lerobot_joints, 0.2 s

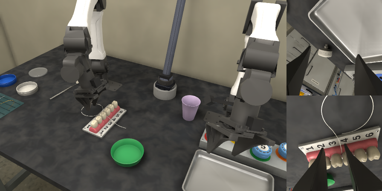R joints 24 -6 125 54 72 -62, 278 -185 53, -2 34 -94, -100 4 3, 33. L joints -5 -20 123 47 90 35, 332 298 124, 49 4 -87, -57 77 -28, 75. Camera 796 300 590, -73 -37 -58, -46 89 1
{"right_j1.pos": 24.0, "right_j2.pos": -6.3, "right_j3.pos": 125.3, "right_j4.pos": 53.6, "right_j5.pos": 71.6, "right_j6.pos": -62.4, "right_grip.pos": 44, "left_j1.pos": -5.0, "left_j2.pos": -19.9, "left_j3.pos": 123.4, "left_j4.pos": 47.1, "left_j5.pos": 89.8, "left_j6.pos": 34.9, "left_grip.pos": 100}

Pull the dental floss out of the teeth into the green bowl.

{"right_j1.pos": 24.6, "right_j2.pos": -6.3, "right_j3.pos": 126.0, "right_j4.pos": 52.7, "right_j5.pos": 71.7, "right_j6.pos": -62.2, "right_grip.pos": 44, "left_j1.pos": -5.0, "left_j2.pos": -19.9, "left_j3.pos": 123.4, "left_j4.pos": 47.1, "left_j5.pos": 89.8, "left_j6.pos": 34.9, "left_grip.pos": 100}
